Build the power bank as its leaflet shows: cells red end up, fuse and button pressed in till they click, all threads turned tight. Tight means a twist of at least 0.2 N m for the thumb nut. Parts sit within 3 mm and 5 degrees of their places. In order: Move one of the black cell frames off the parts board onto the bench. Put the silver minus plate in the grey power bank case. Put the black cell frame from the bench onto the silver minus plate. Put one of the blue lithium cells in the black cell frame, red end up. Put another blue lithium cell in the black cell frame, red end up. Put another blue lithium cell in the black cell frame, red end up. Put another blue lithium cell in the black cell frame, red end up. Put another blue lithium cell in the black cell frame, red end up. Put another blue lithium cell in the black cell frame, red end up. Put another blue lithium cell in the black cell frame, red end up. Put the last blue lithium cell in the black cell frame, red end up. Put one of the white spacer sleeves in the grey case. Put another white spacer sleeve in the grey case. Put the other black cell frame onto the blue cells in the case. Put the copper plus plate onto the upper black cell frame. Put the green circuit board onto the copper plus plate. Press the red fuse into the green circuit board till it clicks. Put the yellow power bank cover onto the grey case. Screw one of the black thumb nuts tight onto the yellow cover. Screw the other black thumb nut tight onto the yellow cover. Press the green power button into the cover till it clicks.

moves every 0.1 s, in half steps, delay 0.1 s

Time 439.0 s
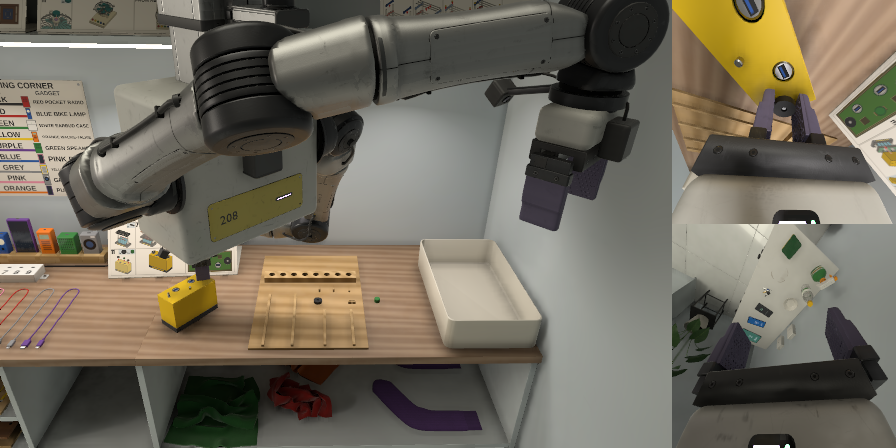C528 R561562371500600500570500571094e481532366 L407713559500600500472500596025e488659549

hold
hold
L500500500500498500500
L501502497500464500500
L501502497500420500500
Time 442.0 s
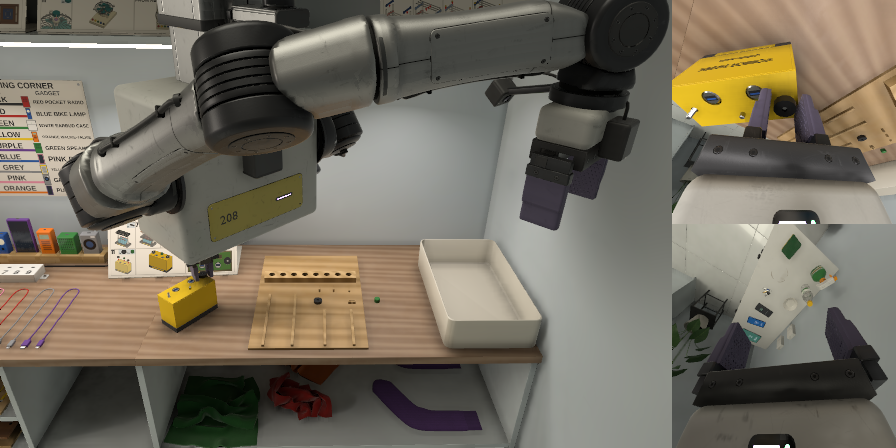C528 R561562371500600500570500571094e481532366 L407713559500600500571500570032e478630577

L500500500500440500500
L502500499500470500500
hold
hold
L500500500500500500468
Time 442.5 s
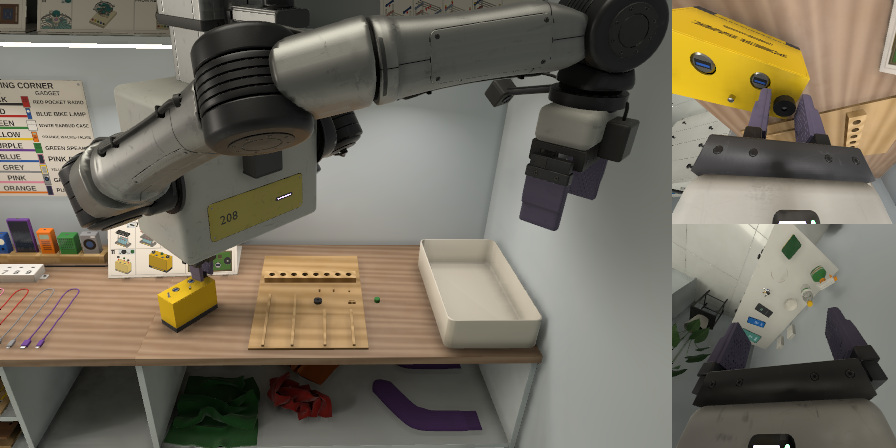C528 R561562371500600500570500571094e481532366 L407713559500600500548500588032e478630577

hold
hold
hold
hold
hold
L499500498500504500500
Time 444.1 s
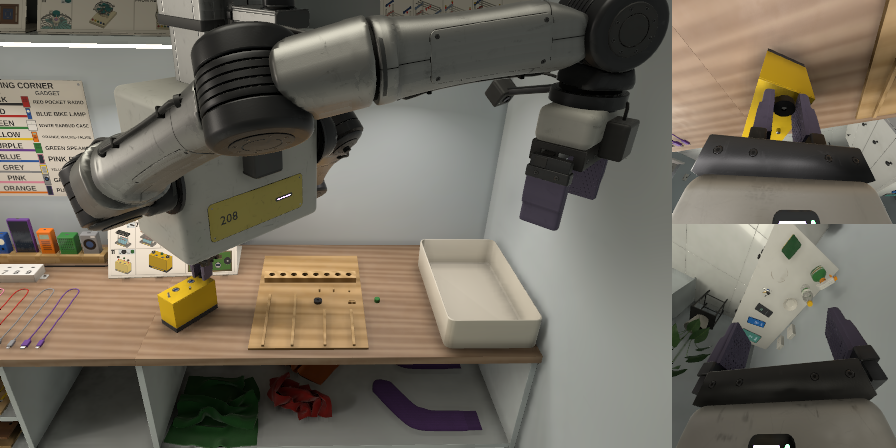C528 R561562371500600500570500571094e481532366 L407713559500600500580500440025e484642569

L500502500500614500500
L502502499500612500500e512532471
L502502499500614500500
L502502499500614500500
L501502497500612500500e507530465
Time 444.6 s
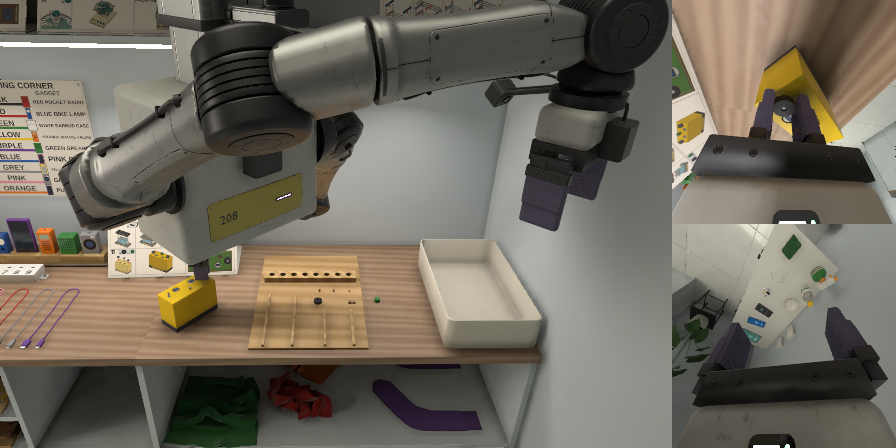C528 R561562371500600500570500571094e481532366 L407713559500600500489500401025e487650562

L501502497500612500500
L501502497500614500500e503522471
L501502497500614500500e502512486
L501502497500614500500e501506493
L501502497500614500500e499502498
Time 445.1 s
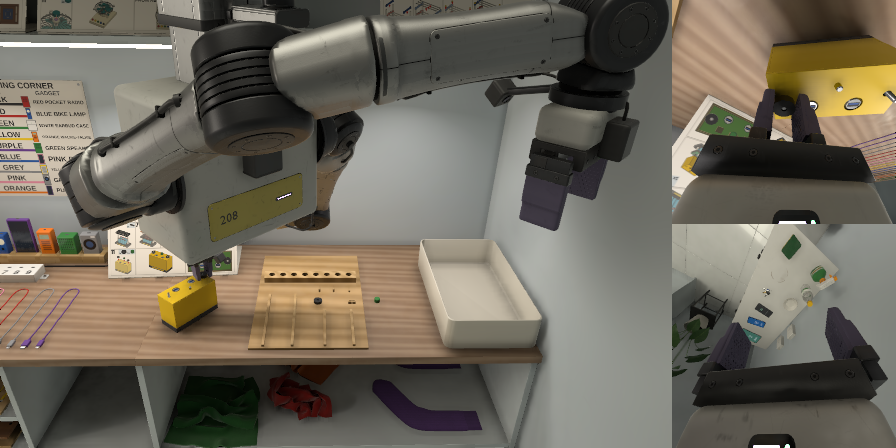C528 R561563371500600500570500571094e481532366 L407713559500600500409500458025e488655556

L501502497500614500500e498498501
L501502497500612500500e498500501
L499502498500612500500e499502498
L499502498500614500500e499502498
L499502498500614500500
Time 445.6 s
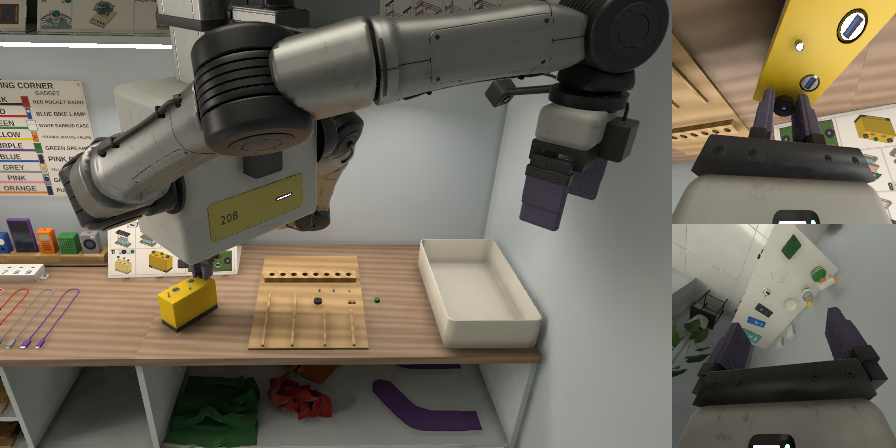C528 R561562371500600500570500571094e481532366 L407713559500600500417500556025e488655556

L499502498500612500500
L499502498500590500500
L499502498500560500500
L499502498500530500500
hold
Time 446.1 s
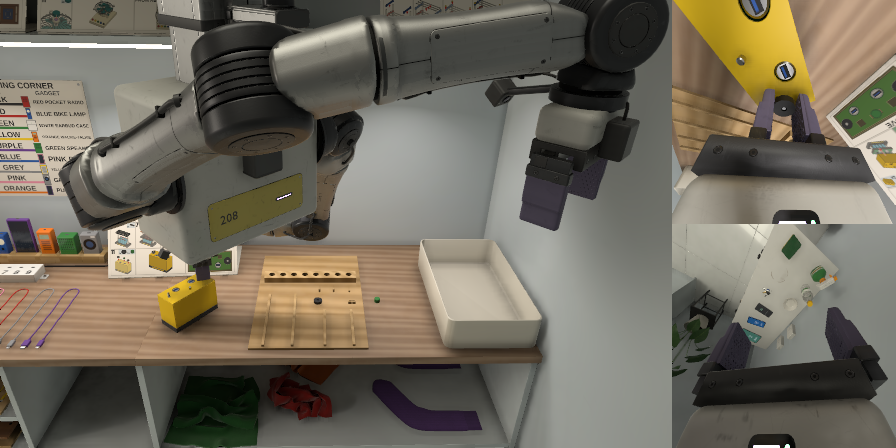C528 R561562371500600500570500571094e481532366 L407713559500600500472500596025e488659549

hold
L499502498500500500510
L499502498500500500507
hold
hold
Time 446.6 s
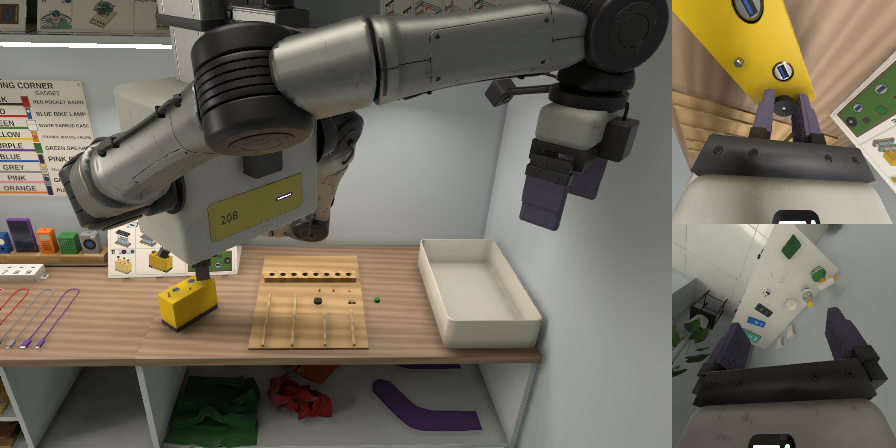C528 R561562371500600500570500571094e481532366 L407713559500600500473500596026e488659549

hold
L499500503500498500500
L499498503500496500500
L500498500500462500500
L500498500500420500500
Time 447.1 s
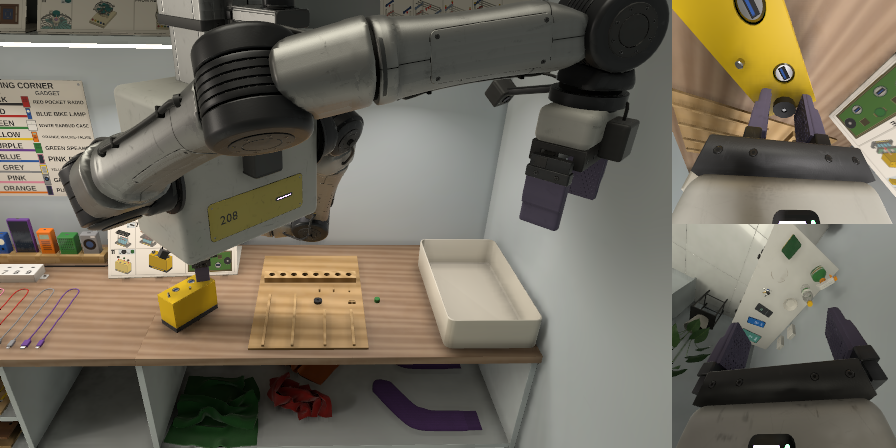C528 R561562371500600500570500571094e481532366 L407713558500600500463500593032e488658550

L501500502500394500500
L500500500500386500500
L499500498500386500500
L500500500499388498500
L500500500499388498500
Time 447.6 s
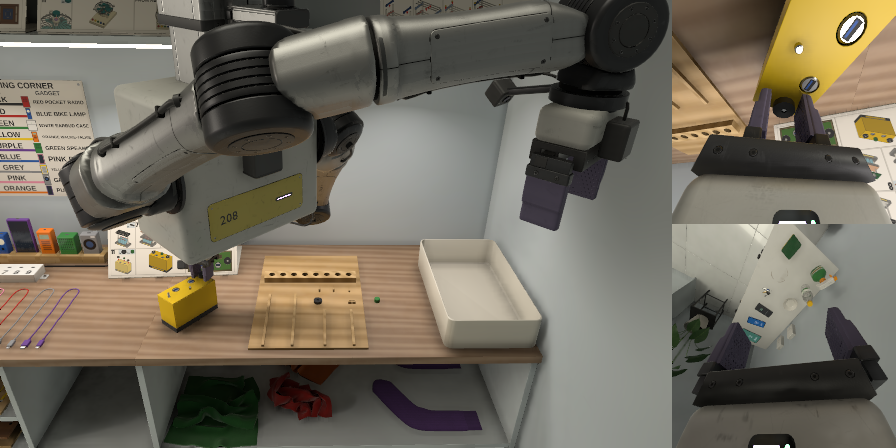C528 R561562371500600500570500571094e481532366 L407713559500600501402500519032e487650561

L500500500498386501500
L500498500498386501500e491472527
L501498502499388498500
L500500500500386500500
L498500501500386500500
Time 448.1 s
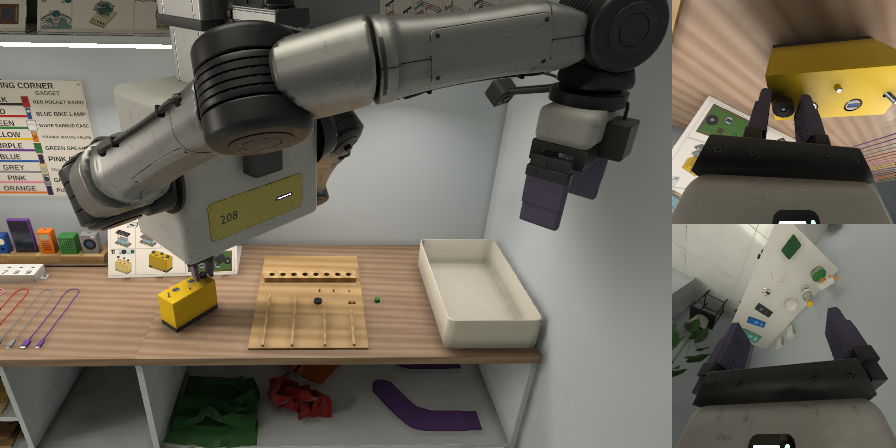C528 R561562371500600500570500571094e481532366 L407713559500600500433500425032e484642569

L500500500500386500500
L500498500500386500500e489476519
L500498500500388500500
L500500500500388500500
L500500500500386500500
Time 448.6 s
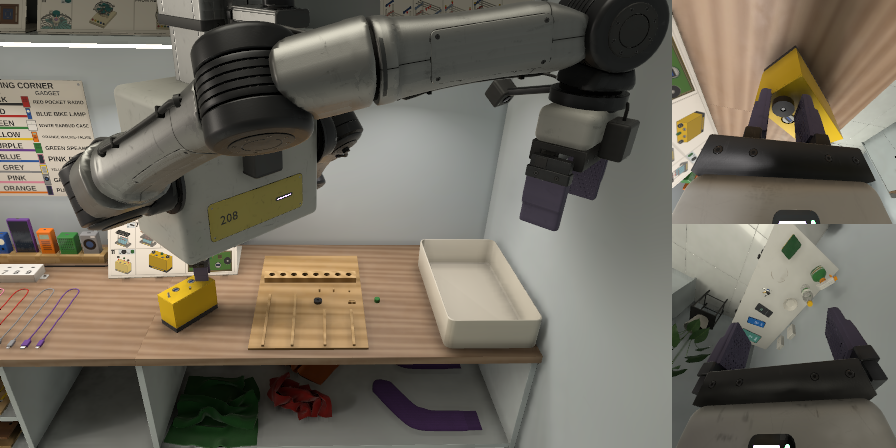C528 R561562371500600500570500571094e481532366 L407713559500600500530500404032e481635574

L500500500500386500500
L500498500500388500500e486478512
L500498500500388500500e490486507
L500500500500386500500e496496502
L500500500500386500500e501504497
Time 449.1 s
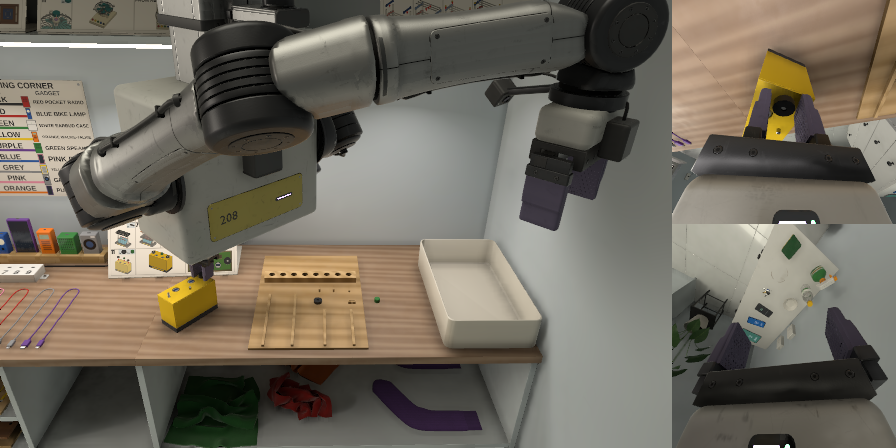C528 R561562371500600500570500571094e481532366 L407713559500600500597500476032e478630577

L499500498500386500500e499502498
L499500498500386500500e500502500
L498500501500386500500e496498502
L500500500500388500500e500500500
L500498500500412500500e502502499
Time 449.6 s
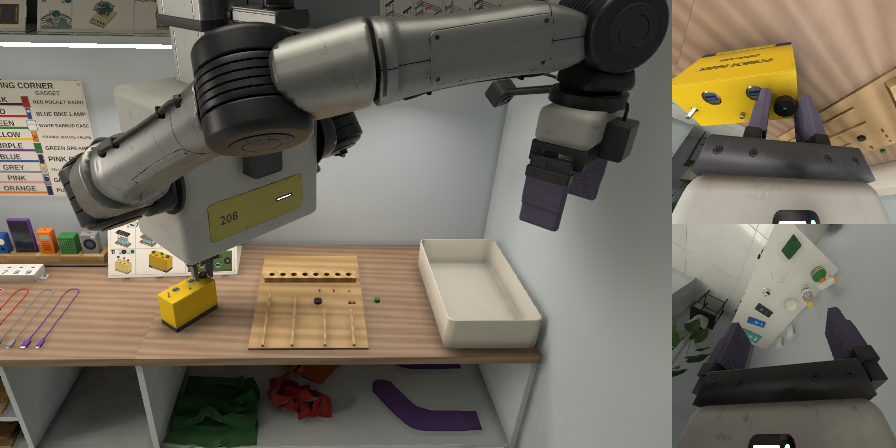C528 R561562371500600500570500571094e481532366 L407713559500600500571500571032e478630577

L502500499500440500500
L501500502500470500500
L499500503500490500500
L500500500
L501500497500500500468
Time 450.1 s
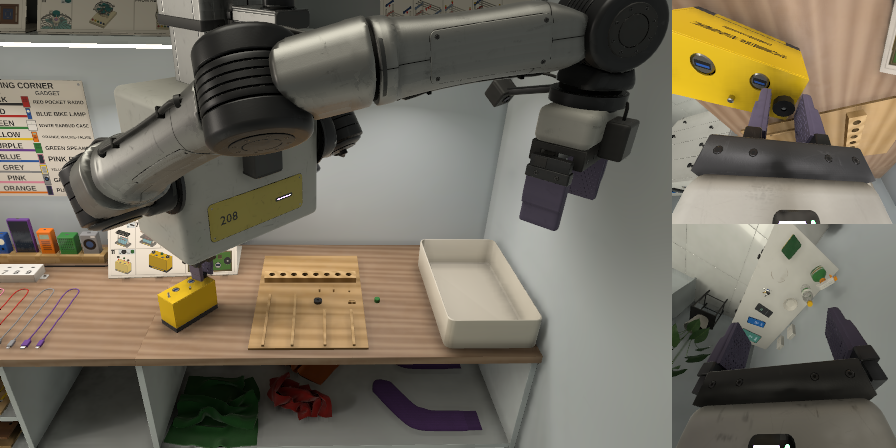C528 R561562371500600500570500571094e481532366 L407713559500600500548500588032e478630577

hold
hold
hold
hold
hold
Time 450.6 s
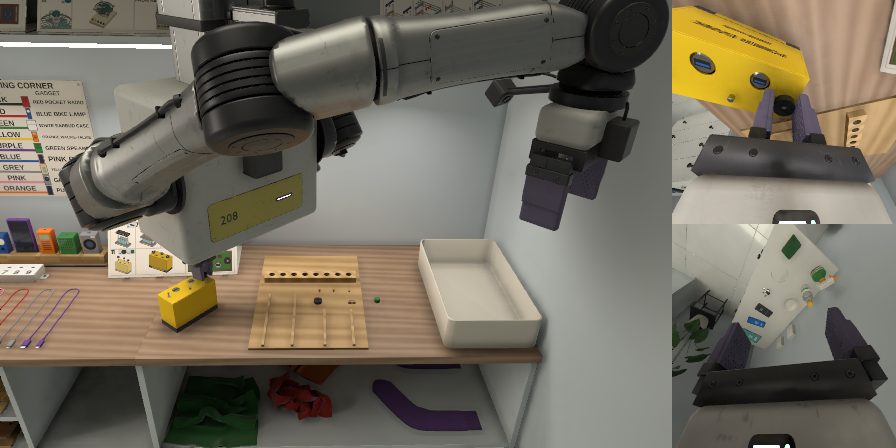C528 R561562371500600500570500571094e481532366 L407713559500600500548500588025e478630577

L499500498500504500500
L499500498500538500500
L499500498500580500500e512520489
L499500498500606500500
L499500498500614500500
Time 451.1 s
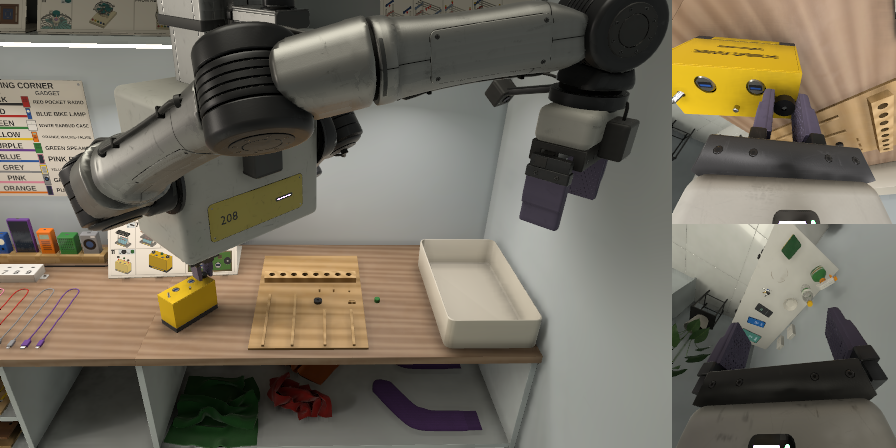C528 R561562371500600500570500571094e481532366 L407713559500600500583500556025e480633575

L500500500500614500500e515528481
L500500500500614500500
L500500500500614500500
L500500500500614500500e514530479
L500500500500614500500
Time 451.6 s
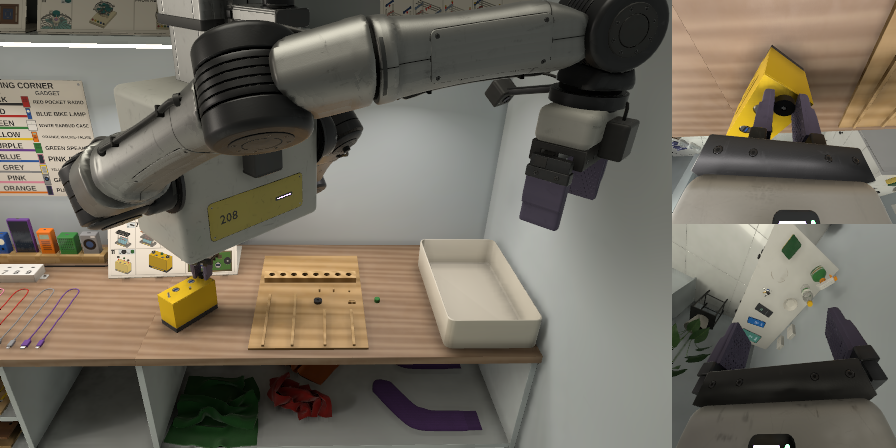C528 R561563371500600500570500571094e481532366 L407713559500600500591500458025e484640571

L500500500500614500500
L500500500500614500500e510530472
L500500500500614500500
L500500500500614500500
L500500500500614500500e509532469
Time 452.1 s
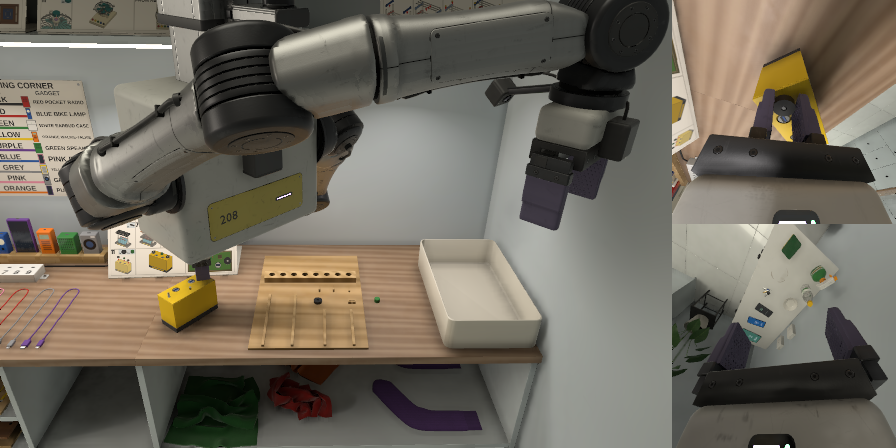C528 R561562371500600500570500571094e481532366 L407713559500600500510500400025e486648564

L500500500500612500500
L499502498500614500500
L499502498500614500500
L499502498500612500500e502516479
L499502498500612500500e500504496
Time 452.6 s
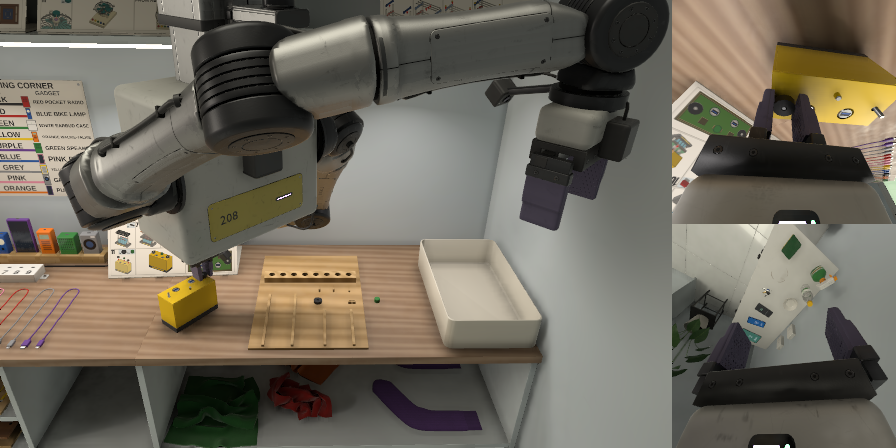C528 R561562371500600500570500571094e481532366 L407713559500600500420500440025e488655556

L499502498500614500500e499498503
L499502498500614500500e500500500
L499502498500614500500e500502496
L499502498500614500500e499502498
L499502498500614500500e499498503
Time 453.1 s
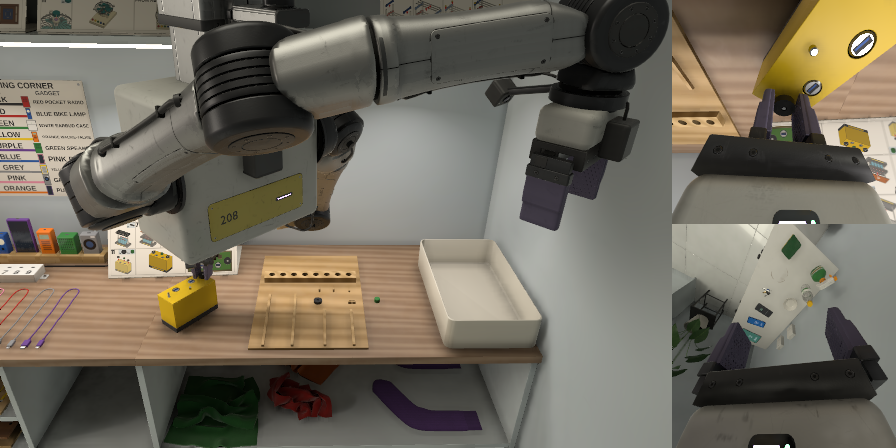C528 R561562371500600500570500571094e481532366 L407713559500600500408500539025e488655556

L499502498500612500500
L499502498500610500500
L499502498500590500500
L497502499500560500500
L497502499500530500500
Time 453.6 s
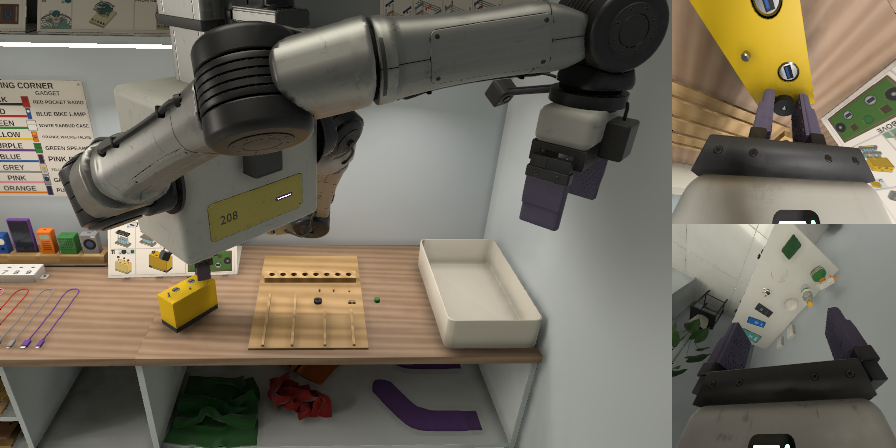C528 R561562371500600500570500571094e481532366 L407713559500600500468500595025e488658551

hold
hold
L500500500500500500500
hold
L498500501
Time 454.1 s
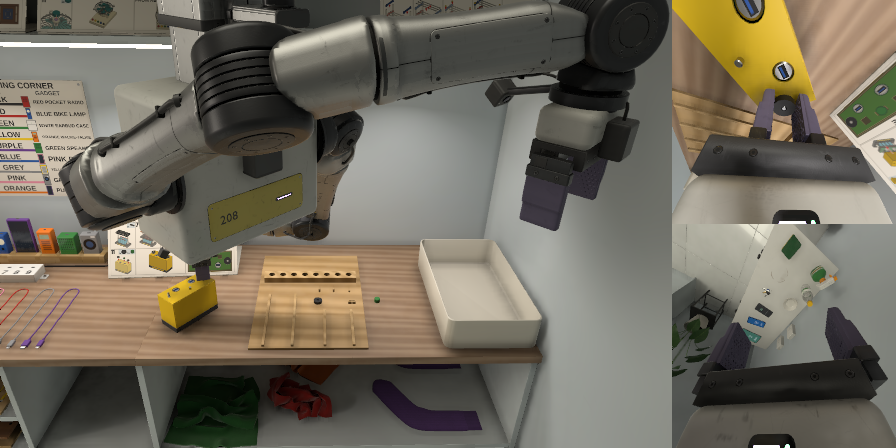C528 R561562371500600500570500571094e481532366 L407713559500600500473500596025e488659550

hold
L500500500500500500500
R498500501
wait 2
R501500502
L500500500500500500510
L501500502500500500507
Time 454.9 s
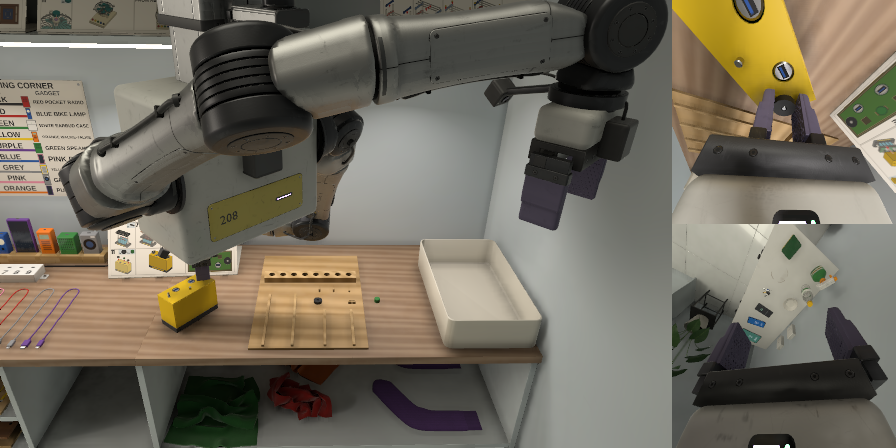C528 R561562371500600500570500571094e481532366 L407713559500600500473500596025e488659550

hold
hold
hold
hold
L497500499500478500500
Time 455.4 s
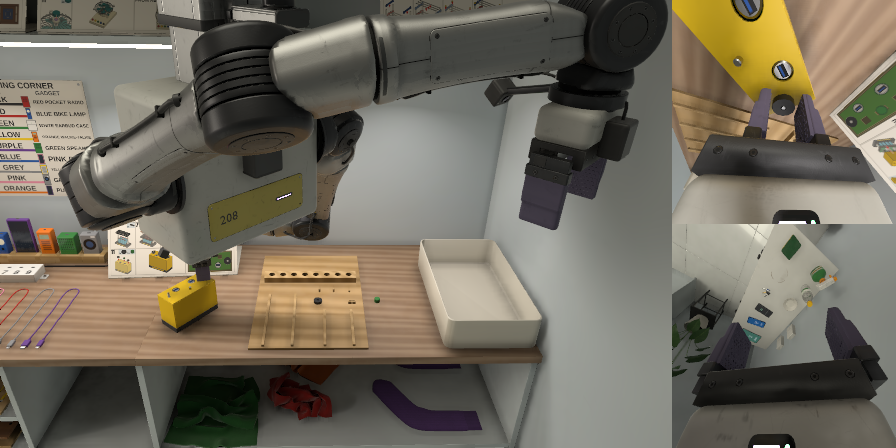C528 R561562371500600500570500571094e481532366 L407713559500600500473500596032e488659550

L496500497500434500500
L499500498500400500500
L500500500500388500500
L500500500500388500500
L500500500500388500500
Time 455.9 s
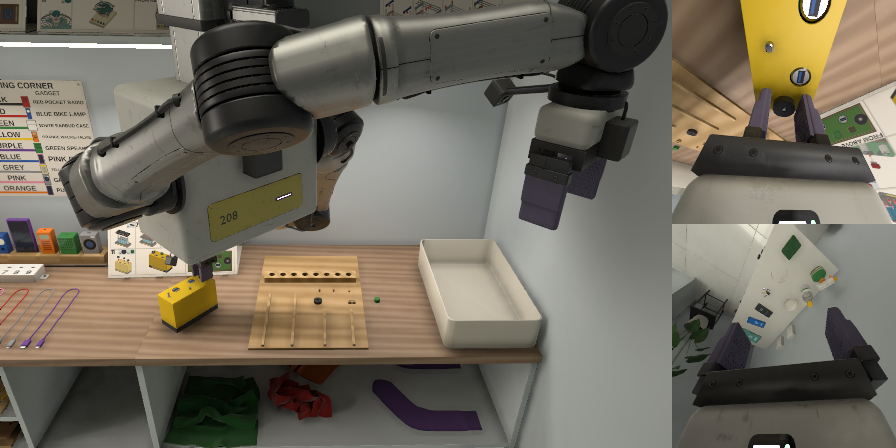C528 R561562371500600500570500571094e481532366 L407713559500600500416500555032e487652559

L500500500500386500500
L501500502499386498500e492474529
L500500500499388498500
L500500500497388499500
L500500500498386501500
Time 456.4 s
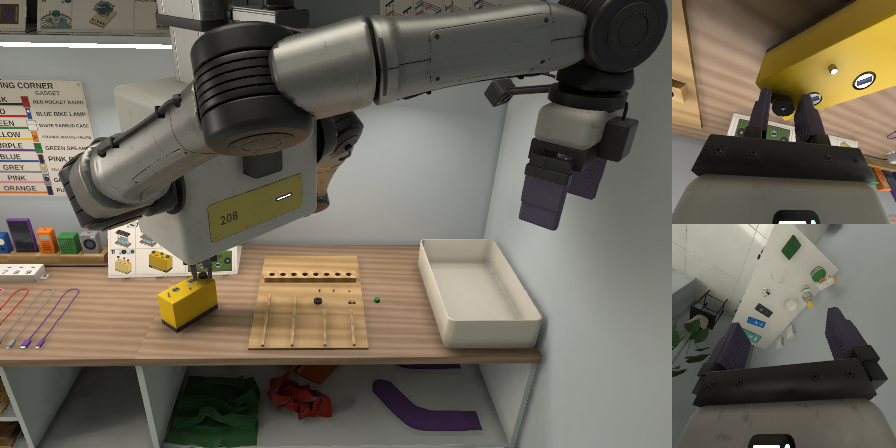C528 R561562371500600500570500571094e481532366 L407713559500600500410500457032e485645567

L500500500500386500500
L500500500500386500500
L500498500500388500500e489474519
L501498502500388500500
L501500497500386500500
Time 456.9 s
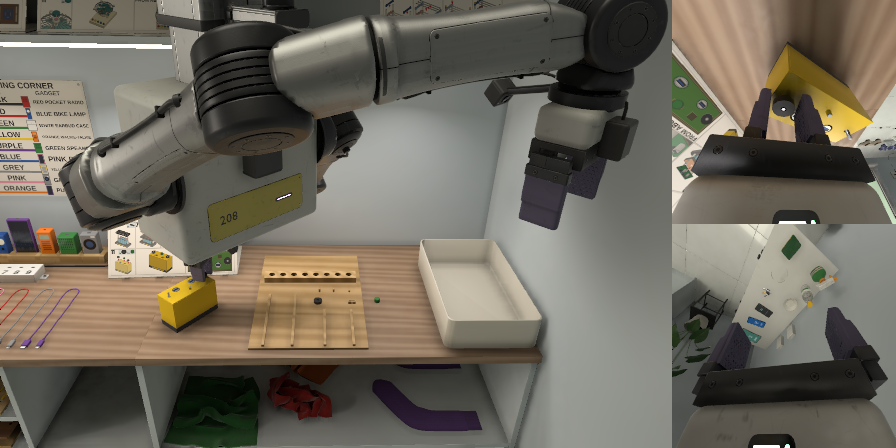C528 R561562371500600500570500571094e481532366 L407713559500600500491500400032e482637573

L498500501500386500500
L498500501500386500500e484476513
L500500500500386500500
L501500497500388500500e488484508
L500498500500388500500e496494505
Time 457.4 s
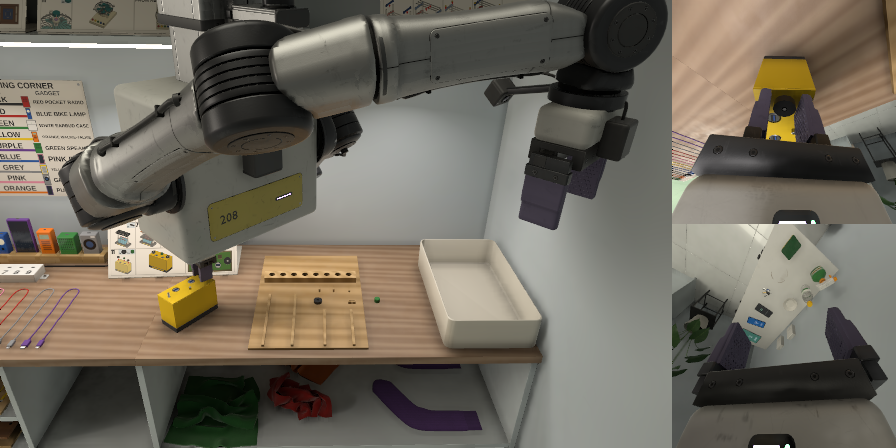C528 R561562371500600500570500571094e481531366 L407713559500600500581500441032e478631577

L500500500500386500500e498498501
L500500500500386500500e500500500
L500500500500386500500e498498501
L500500500500386500500e500500500
L498500501500388500500e498498501
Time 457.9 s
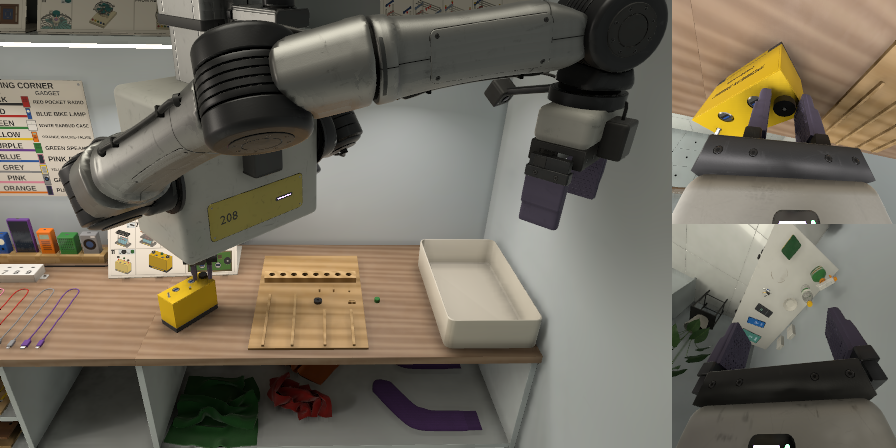C528 R561562371500600500570500571094e481532366 L407713559500600500592500539032e478630577

L500500500500402500500e501504497
L500500500500428500500
L502500499500458500500
L500500500500482500500
L500500500
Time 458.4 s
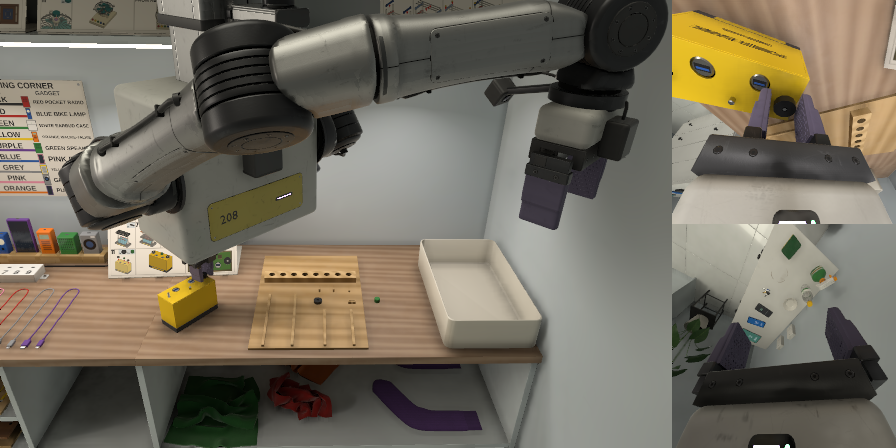C528 R561562371500600500570500571094e481531366 L407713559500600500548500588032e478630577

hold
L500500500500502500468
hold
hold
hold
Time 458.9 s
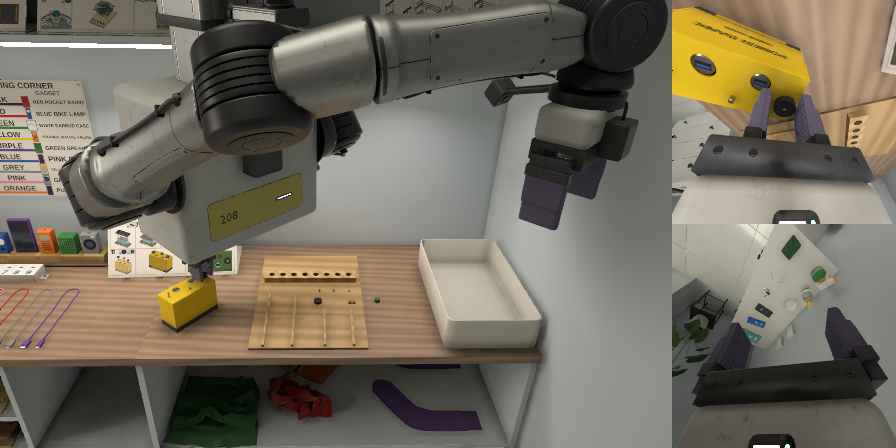C528 R561562371500600500570500571094e481531366 L407713559500600500548500588032e478630577

hold
hold
hold
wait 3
L499502498500544500500e508514494
L499502498500590500500
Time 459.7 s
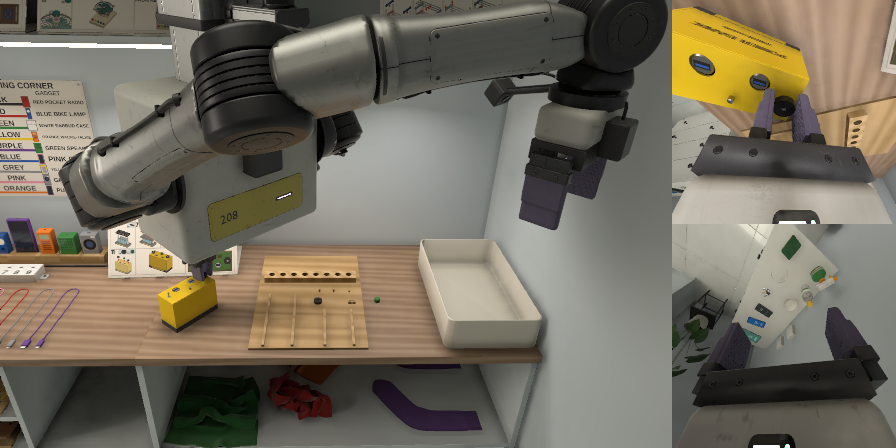C528 R561562371500600500570500571094e481532366 L407713559500600500551500586025e478631577

L499502498500612500500
L499504498500610500500e516530483
L499504498500586500500
L499504498500558500500
L499504498500542500500
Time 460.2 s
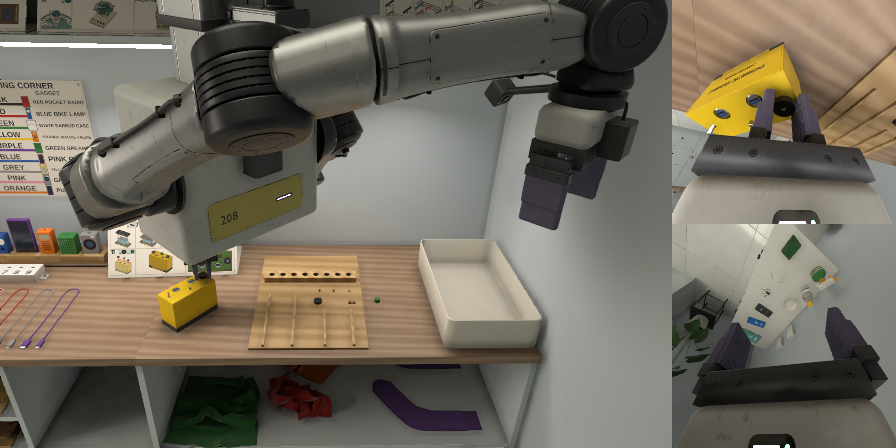C528 R561562371500600500570500571094e481532366 L407713559500600500598500518025e481636574

L499504498500538500500
L499504498500538500500
L499504498500544500500
L499506498500568500500e509522482
L499506498500596500500
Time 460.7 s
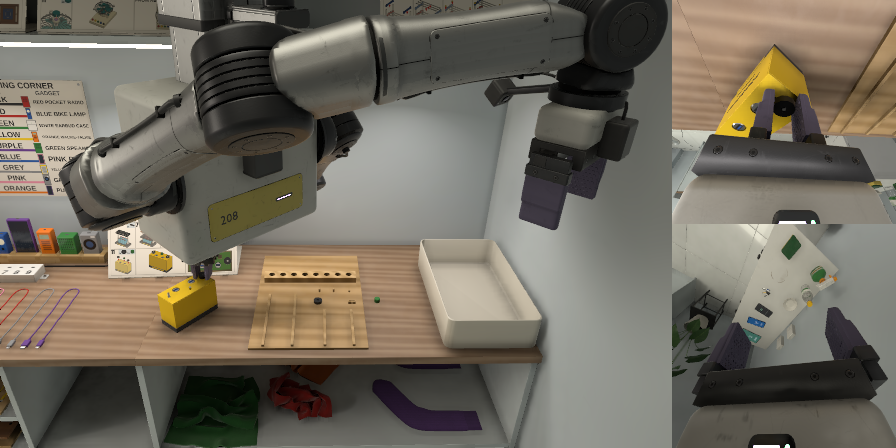C528 R561562371500600500570500571094e481532366 L407713559500600500598500480025e483639571

R499500498 L499508498500612500500
L499508498500616500500e510532472
L499508498500614500500e511534469
L499508498500610500500e510534470
L499508498500586500500e506526477
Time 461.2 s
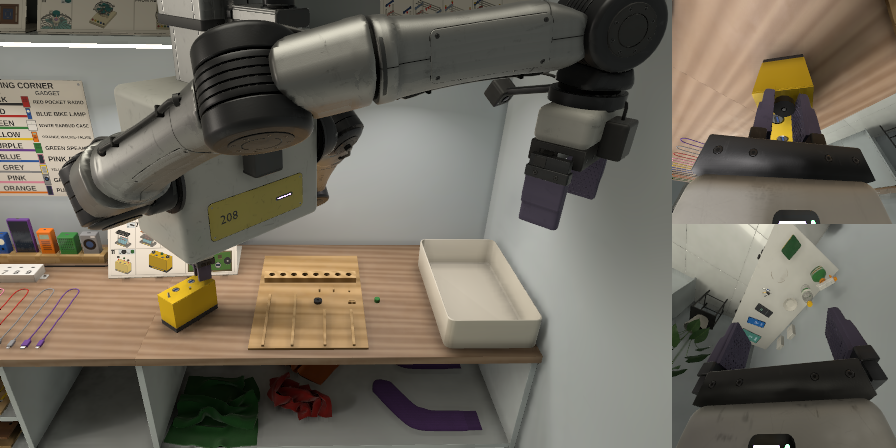C528 R561562371500600500570500571094e481532366 L407713559500600500537500407025e486647565

L499508498500558500500e504518482
L499508498500542500500
L499508498500538500500
L499508498500538500500
L499508498500544500500
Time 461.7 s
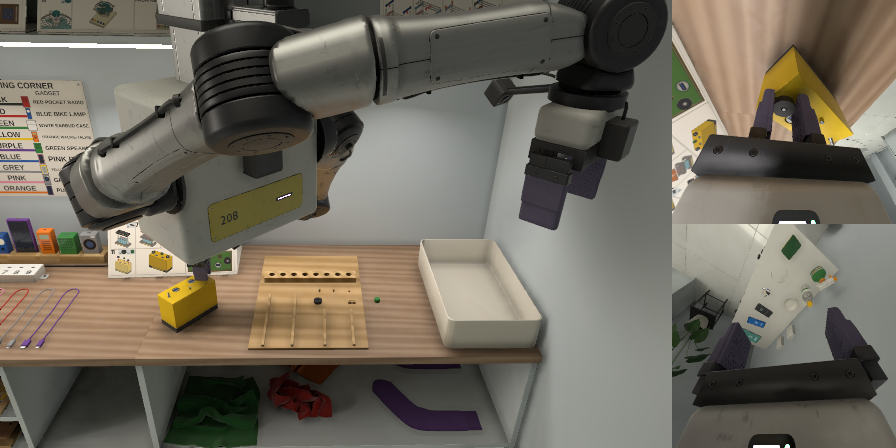C528 R561562371500600500570500571094e481532366 L407713559500600500490500401025e487650562

L499508498500570500500
L499508498500596500500e506528463
L500508500500612500500e504524469
L500508500500614500500e502514481
L500508500500614500500e501506493
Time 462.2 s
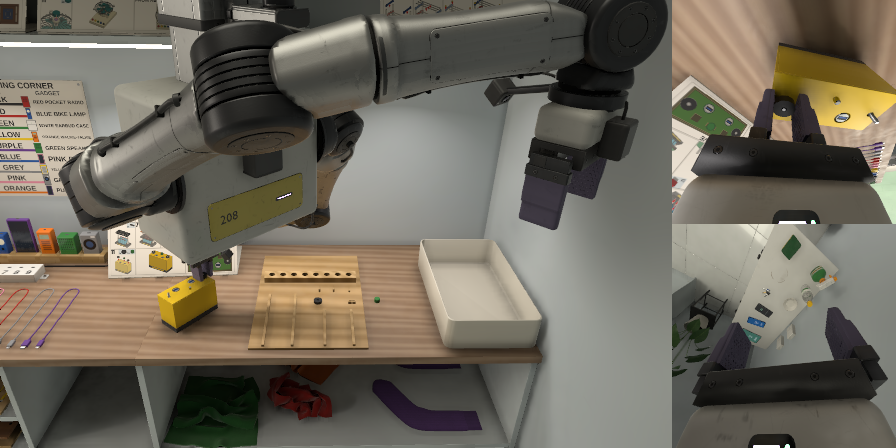C528 R561562371500600500570500571094e481532366 L407713559500600500424500435025e488654556

L500508500500616500500e499502498
L500508500500616500500e500500500
L500508500500614500500e501502497
L500508500500616500500e500504496
L500508500502616499500e499502498
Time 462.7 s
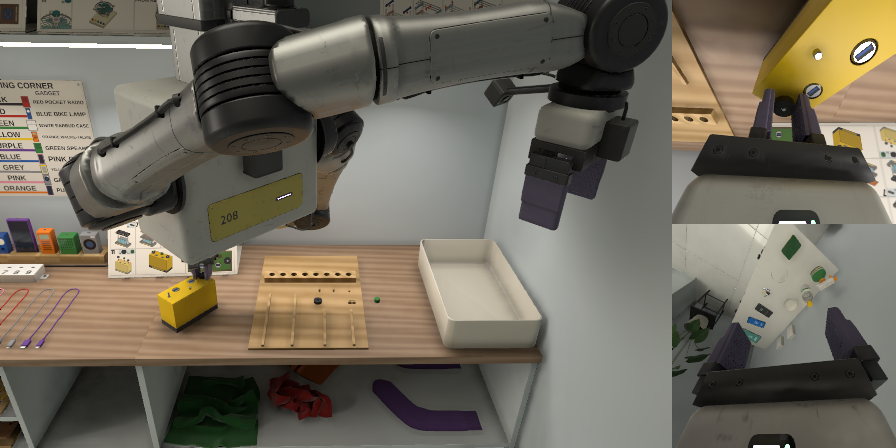C528 R561562371500600500570500571094e481532366 L407713559500600500405500531025e488655556

L500508500502616499500e501508488
L500508500500608500500
L500508500500574500500
L500508500500538500500
L500508500500518500500
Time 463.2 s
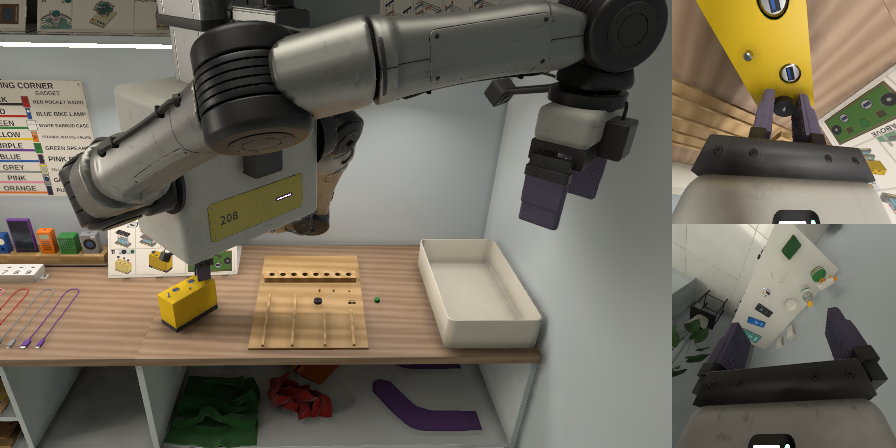C528 R561562371500600500570500571094e481532366 L407713559500600500460500592025e488657552

L500508500500514500500
L500508500500514500500
L500508500500512500500
L500508500500508500500
hold
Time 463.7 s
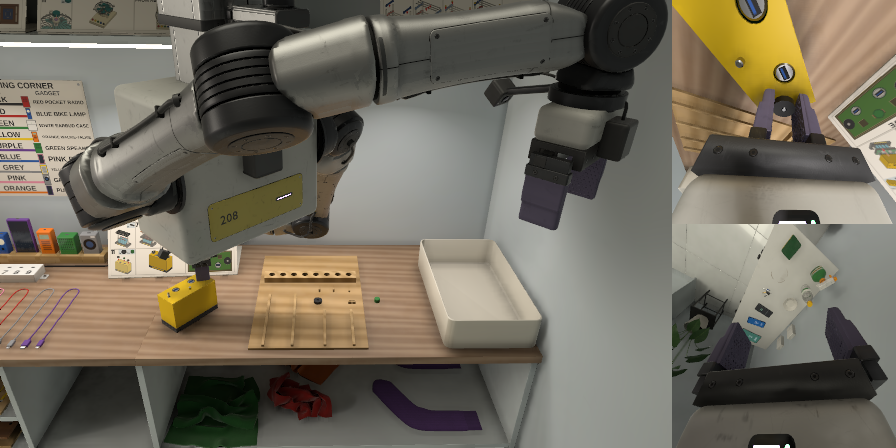C528 R561562371500600500570500571094e481532366 L407713559500600500471500596025e488658551

hold
L500506500
L500504500500500500510
L500504500500500500507
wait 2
L500502500
hold
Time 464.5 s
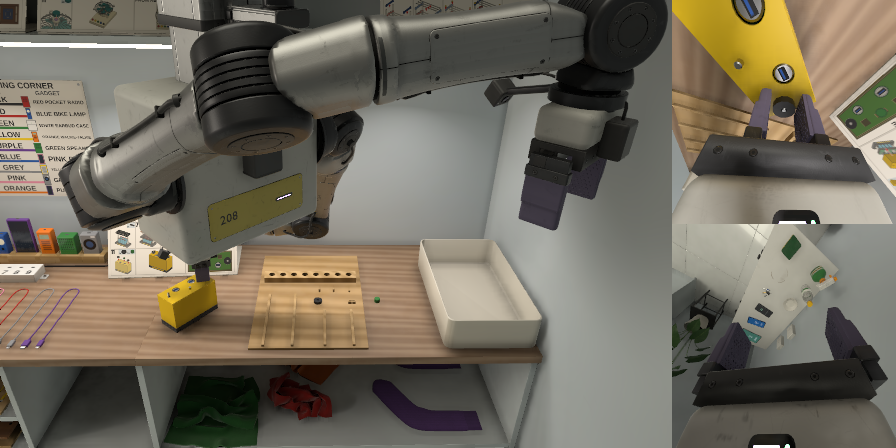C528 R561562371500600500570500571094e481532366 L407714559500600500472500596032e488658551

L500500500500492500500
L500500500500454500500
L500500500500412500500
L501498502500392500500
L501500502500386500500
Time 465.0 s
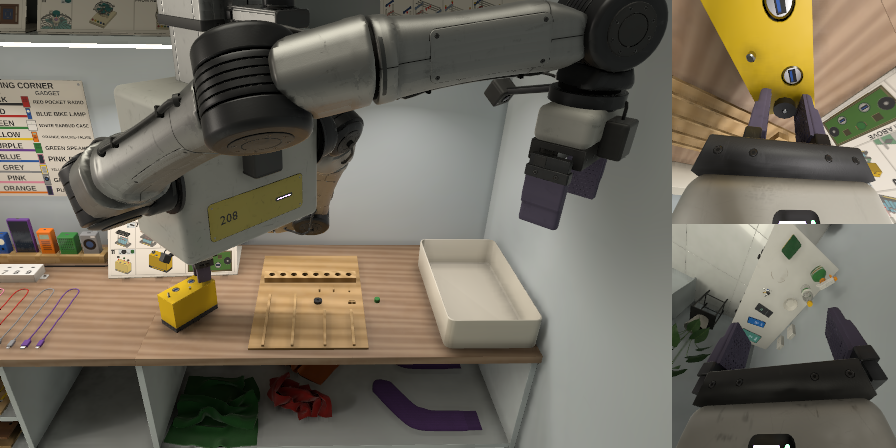C528 R561562371500600500570500571094e481532366 L407713559500600500435500576032e487654557

L500500500500386500500
L500500500498386501500
L500500500498386501500
L500500500500386500500e490474525
L500500500500386500500
